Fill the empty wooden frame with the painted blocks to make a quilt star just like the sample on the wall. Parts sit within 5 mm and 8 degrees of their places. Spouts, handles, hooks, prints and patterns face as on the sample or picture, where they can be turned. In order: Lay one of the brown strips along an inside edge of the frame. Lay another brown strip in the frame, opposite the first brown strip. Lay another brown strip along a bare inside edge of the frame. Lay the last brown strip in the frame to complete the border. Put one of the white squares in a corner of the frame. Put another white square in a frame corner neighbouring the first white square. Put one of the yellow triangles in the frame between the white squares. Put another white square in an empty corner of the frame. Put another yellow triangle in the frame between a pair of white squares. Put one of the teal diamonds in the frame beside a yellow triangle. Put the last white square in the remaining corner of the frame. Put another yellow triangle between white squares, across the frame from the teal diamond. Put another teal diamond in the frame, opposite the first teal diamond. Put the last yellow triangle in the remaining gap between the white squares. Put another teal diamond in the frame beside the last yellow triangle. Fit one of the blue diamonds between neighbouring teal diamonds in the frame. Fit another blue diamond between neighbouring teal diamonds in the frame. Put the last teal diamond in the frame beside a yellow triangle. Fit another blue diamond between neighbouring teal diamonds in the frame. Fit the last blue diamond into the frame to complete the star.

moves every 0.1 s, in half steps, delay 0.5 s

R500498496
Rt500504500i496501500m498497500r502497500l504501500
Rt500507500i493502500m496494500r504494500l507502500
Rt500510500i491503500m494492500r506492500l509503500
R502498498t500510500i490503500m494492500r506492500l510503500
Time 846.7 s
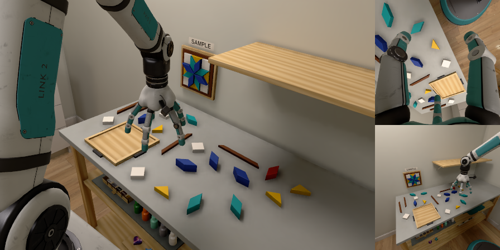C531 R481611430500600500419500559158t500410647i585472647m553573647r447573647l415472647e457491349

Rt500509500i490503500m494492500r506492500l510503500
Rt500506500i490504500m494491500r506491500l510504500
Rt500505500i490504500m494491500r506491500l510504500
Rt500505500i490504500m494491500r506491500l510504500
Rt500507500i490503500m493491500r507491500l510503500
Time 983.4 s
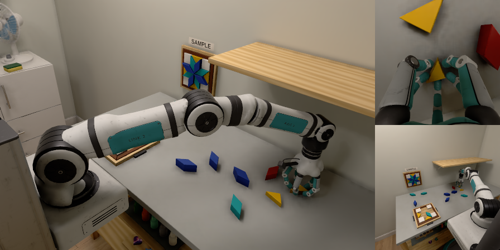C531 R606671438500600500565500576038t500474647i526491646m516522647r484523646l475492647e511584411

Rt500504498i497501499m496494498r504494498l507503498
R498496498r505493497
R494484498i498500498
R486468497500498500500i497500498m496497498r503495498
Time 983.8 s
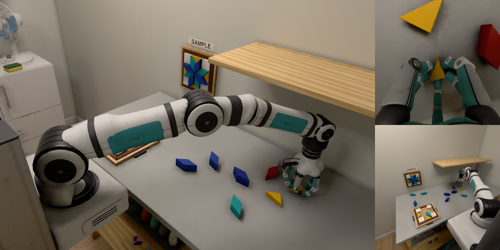C531 R606671438500600500565500576034t500478647i523493646m516521647r484522647l476492647e511584411

R466462489500494498500i496500498m495497498
R445466480500488500500l504504498
R431468479500484500500
R415472490500476500500
R402476504500468500500
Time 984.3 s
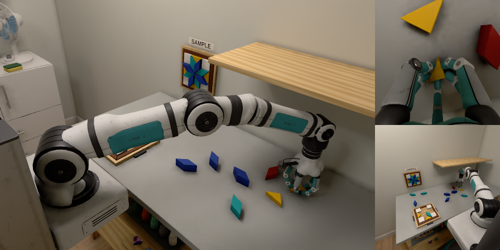C531 R606669438500600500565500576032t500479647i523493646m515519647r485521647l478492647e510580411

R401482518500464502500
R409490530498464502500
R418496541498462502500i496499499m495497498
R422498545500462502500
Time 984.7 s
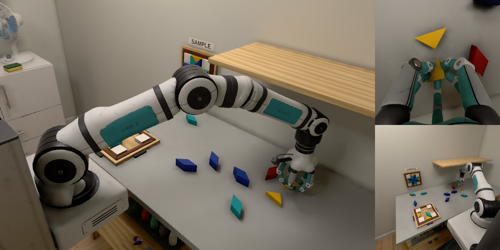C531 R594663434501600500557499582032t500479647i523493646m515519647r485521647l478492647e501559409

R422498545500462500500
R422498545500462500500
R422498545500462502500
R424498545500462502500
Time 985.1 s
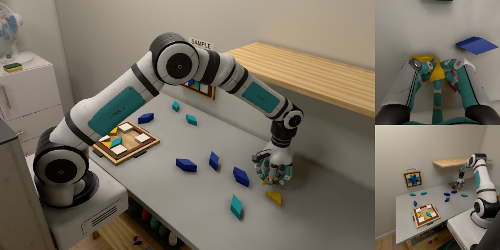C531 R574660439500600500533500594032t500479647i523493646m515519647r485521647l478492647e489545411

R426498545500462500500
R424498543500462500500
R424498543502462500500
R424498545502462502500
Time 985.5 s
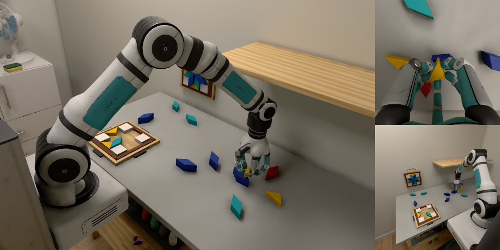C531 R558660449501600500505500600032t500479647i523493646m515519647r485521647l478492647e481538414

R424498545500462502500
R424498545500462502500
R424498543500462500500
R424498543500462500500
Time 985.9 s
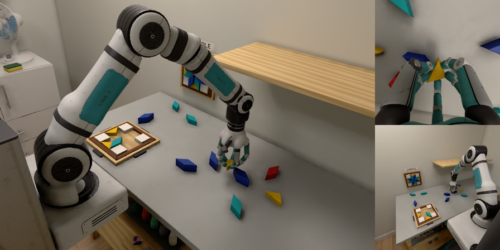C531 R541660459501600500477501597032t500479647i523493646m515519647r485521647l478492647e472534417

R424498545500462500500
R424498545502462502500
R424500543502462502500
R424498543500462500500
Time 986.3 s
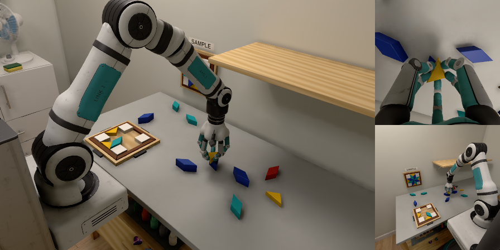C531 R527660468500600500453500589032t500479647i523493646m515519647r485521647l478492647e466531419

R426498545500462500500
R426498543500462502500
R426498543500462502500
R424498543502462500500
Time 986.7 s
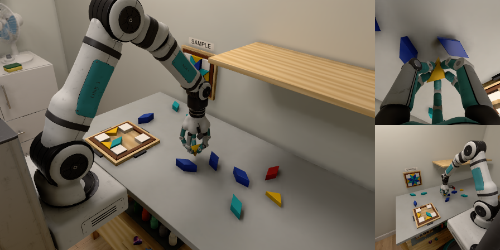C531 R509660479500600500428500569032t500479647i523493646m515519647r485521647l478492647e457529423

R424498543502462500500
R424498543500462502500
R426498543500462502500
R426500543502462502500
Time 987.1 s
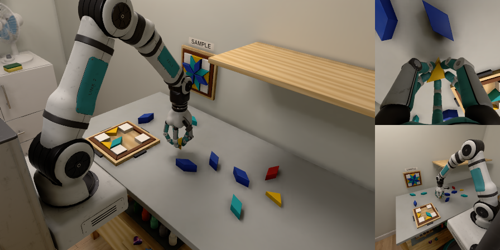C531 R495660488500600499413501549032t500479647i523493646m515519647r485521647l478492647e453528426

R426498545502462500500
R426498545500462500500
R426498543500462502500
R428500541500464502500
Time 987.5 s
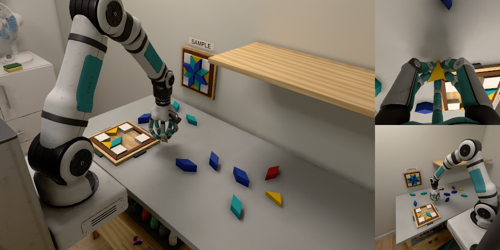C531 R476660499500600499402501519032t500479647i523493646m515519647r485521647l478492647e445529431

R437504535502468500500
R453510526502476500500
R475512515500486502500
R490514504500494502500
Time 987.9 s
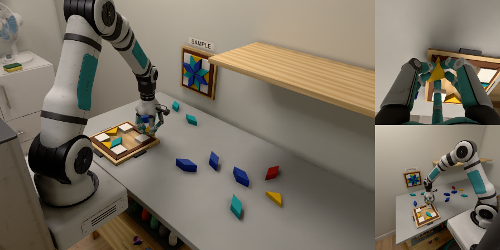C531 R460660509501600500400501491032t500479647i523493646m515519647r485521647l478492647e439531436

R498510498
hold
hold
hold
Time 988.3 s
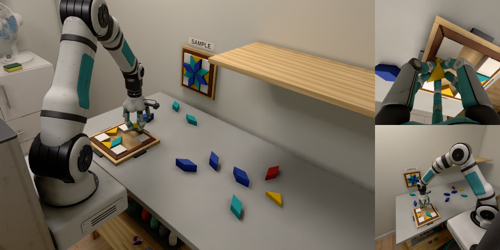C531 R448662517501600500405501470032t500479647i523493646m515519647r485521647l478492647e436533440

hold
hold
R502498498
R504498496
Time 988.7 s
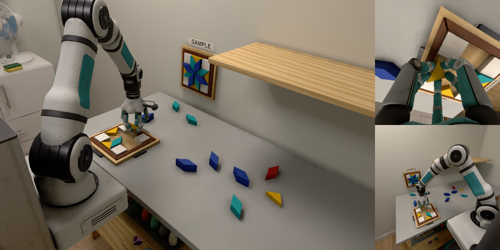C531 R447664517500600500405500469032t500479647i523493646m515519647r485521647l478492647e436534441

hold
hold
hold
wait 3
R500502500
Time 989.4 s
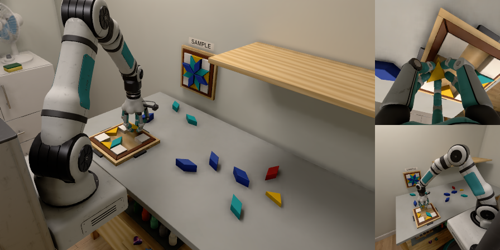C531 R448664517500600500405500469032t500479647i523493646m515519647r485521647l478492647e436534441

R500506502502498500500
R500506500
R500506498
R500510498
R500512498
R502510500
R504504500
R502500500
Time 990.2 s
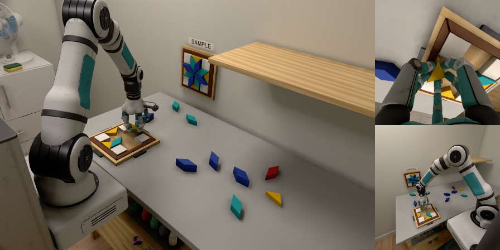C531 R448665517500600501405500468032t500479647i523493646m515519647r485521647l478492647e436535442

hold
R500498498
hold
Rt500502499i497499499m496498498r502496498l503503499
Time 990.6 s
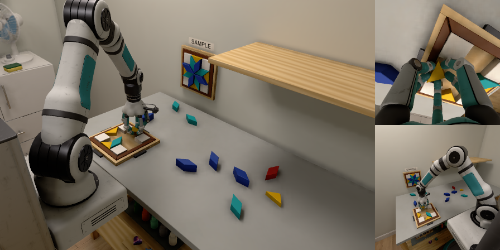C531 R448668518500600501405500468032t500479647i523493646m515519647r485521647l478492647e436536443

Rt500501500i499500500m499499500r501499500l501501500
Rt500499500i501500500m500501500r500501500l499500500
Rm501501500r500501500
Rt500499500i501499500r499501500
Rt500499500i501499500m501501500l499500500
Rt500497500i503498500m502503500r498502500l497499500
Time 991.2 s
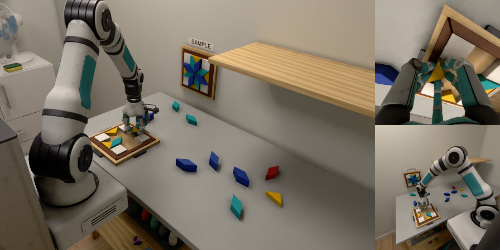C531 R448668518500600501405500468032t500479647i523493646m515519647r485521647l478492647e436536444

hold
Rt500496500i501499500m501502500
Rm499500500r500500499l499500500
R500496498r501498500
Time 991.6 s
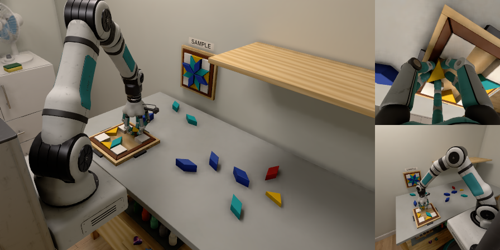C531 R448668518500600501405500468035t500478647i524493647m516520647r484523647l477491647e436536444

R502484498
R508470502500498500500t500498500i502500500m500501500r500499500l499500500
R537468516500494500500t500495500i505499500m502504500r498503500l495499500
R566476535500490500500t500492500i507498500m504506500r496505500l493499500
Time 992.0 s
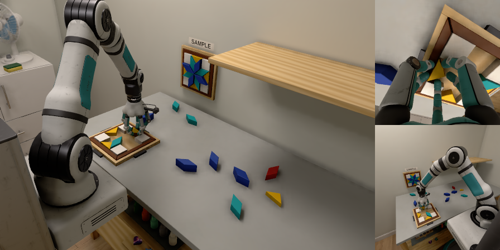C531 R448668518500600501405500468041t500474647i526492646m518523647r483525647l474490647e436536443

R584488545500490500500
R588494548500488500500
R590498548500488500500
R590498548500488498500
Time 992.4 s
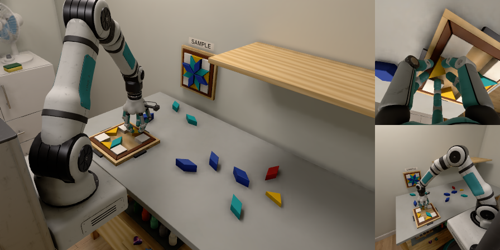C531 R451663520500600501406500466042t500471647i527491646m517523647r483524647l473490647e437535442

R592498548500488498500
R592498550502488500500
R590498550502488500500
R590498548502488498500
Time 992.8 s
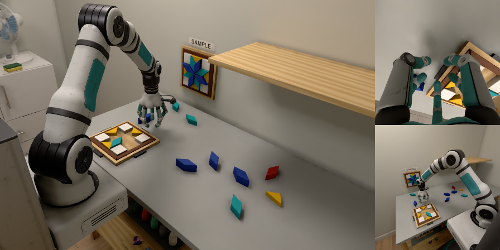C531 R470662530499600500409499458054t500465647i533490647m520528647r480528647l467489647e446542449

R588496546500488498500
R582496543500488500500
R568498537502490500500
R553498530502494500500
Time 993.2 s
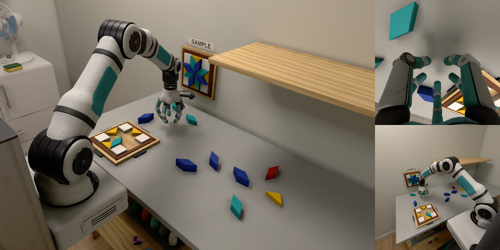C531 R489662541499600500413499450054t500465647i533490647m520528647r479528647l467489647e455555456

R533502517502496498500
R514506505
R504502500
hold
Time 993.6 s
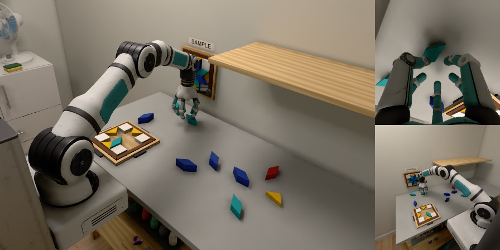C531 R507662551499600499418499443054t500465647i533490647m520528647r479528647l467489647e464572462

hold
hold
hold
hold
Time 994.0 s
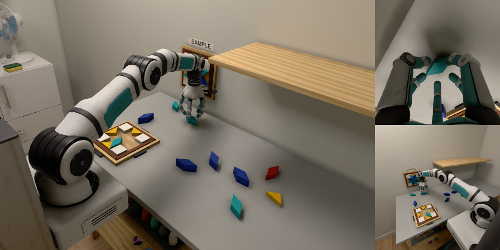C531 R511663554500600500419500441054t500465647i533490647m520528647r479528647l467489647e466580464

R502504498
R504512498
R504520498
R502522498
R500518496
R500512496
R500504496
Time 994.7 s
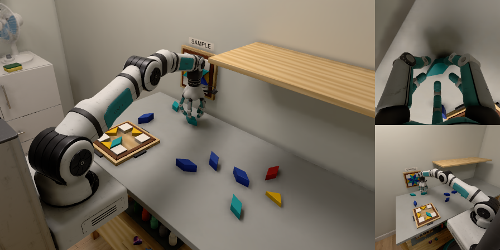C531 R512665554500600500419500441054t500465647i533490647m520528647r479528647l467489647e466581464

hold
R500498498
Rt500502500i498500500m499498500r502497499l503501499
Rt500506500i495501500m497495500r504495499l506502499
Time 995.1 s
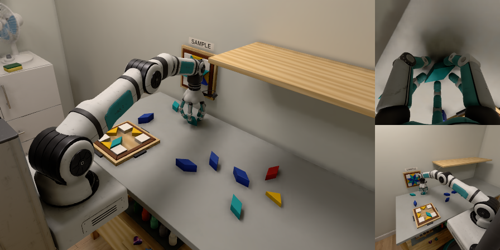C531 R512669554500600500419500441054t500465647i533490647m520528647r479528647l467489647e467583465

hold
Rt500506500i495502500m497495500r503496500l505501500
Rt500506500i495502500m496495500r503496500l504501500
Rt500505500i500501500m499500500r499500500l499500500
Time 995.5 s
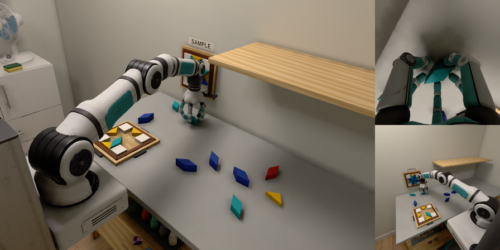C531 R512670554500600500419500441053t500465647i533490647m520528647r480528647l467489647e467583465

Rt500506500r500501500
R500498496t500506500m500500499
Rt500505500
Rt500506500
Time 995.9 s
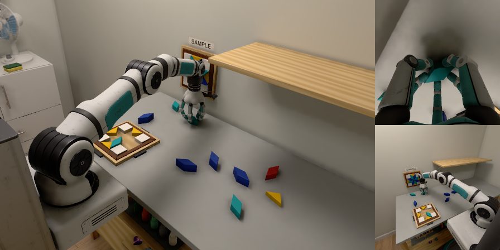C531 R512669554500600500419500441042t500473647i528490647m518524648r483524647l472490647e467583465

Rt500501499i498501499m499498499r501498499l501501499
Rt500503498i494502498m496494497r504494497l505502498
R500494496
R500482496r503495498
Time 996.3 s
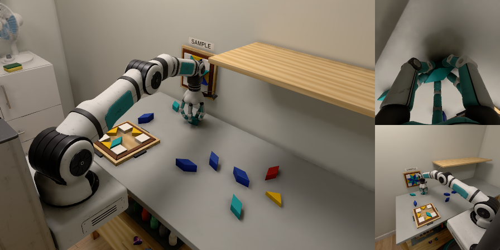C531 R512669554500600500419500441038t500479647i529491647m518525647r482525647l471490647e467583465

R496464494i498502499m497495498
R477448485500508502500l502502499
R455442474500518502500i498503499
R432456461500526500500
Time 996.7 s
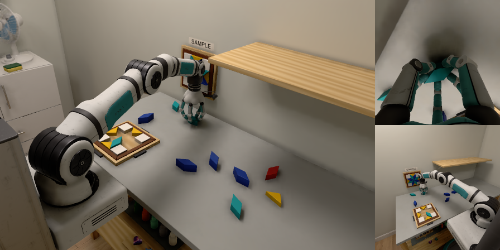C531 R512669554500600500419500441036t500480647i527491646m517524646r483524646l473491646e467583465

R416478451500532500500
R408492448500536500500
R406498446500538500500
R406498446498538500500
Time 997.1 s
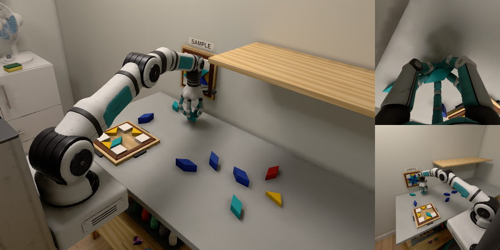C531 R507660551500600500415500447036t500480647i526491646m517524646r483524646l473491646e464571462

R406498446498536502500
R406498446500536502500
R406498444500538502500
R406496446498538500500
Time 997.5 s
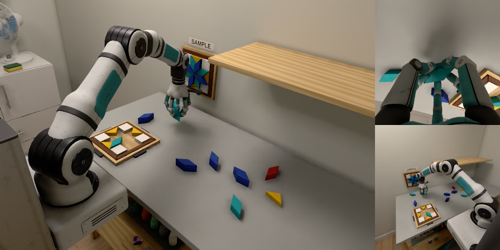C531 R488658541500600501405501470036t500481647i526491646m517524646r483524646l473491646e454552454

R408498448498536500500
R410498450500536502500
R416498451500534502500
R430498459500528502500
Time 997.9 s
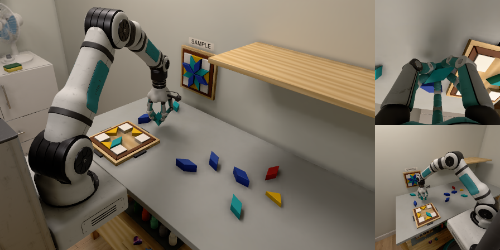C531 R468658530500600501400500497036t500481647i526491646m517524646r483524646l473491646e444540446

R445500466500522500500i499504499l502503499
R467504479500514500500
R484508489
R496506494498502502500
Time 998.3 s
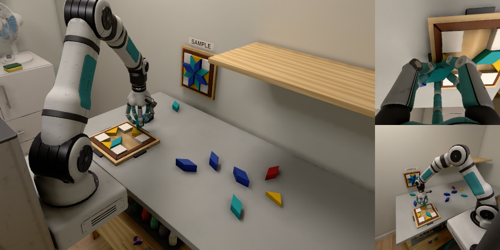C531 R449658519500600501403500524036t500481647i526491646m517524646r483524646l473491646e436533439

hold
R500498498
hold
R500498498
